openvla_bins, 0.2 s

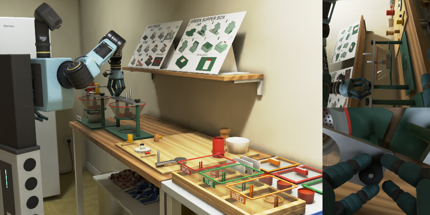R -254 -79 1997, 1 99 16, -77 -10 63, 9, tips 20 -13 130, 19 13 130, -19 15 131, -19 -4 126. L -635 -2 1878, 88 3 -48, 5 98 16, 112, tips 19 66 131, 19 -66 131, -19 -66 131, -19 66 131. Base. Camera 448, -1 -99 -16

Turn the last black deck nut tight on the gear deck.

128 128 128 128 128 128 69 128 126 128 128 130 128 128 128 128 128 121 129 128 128 128 128 128 128 255 128 128 128 128 128 128 128 128 128 128 128 128 128 128 128
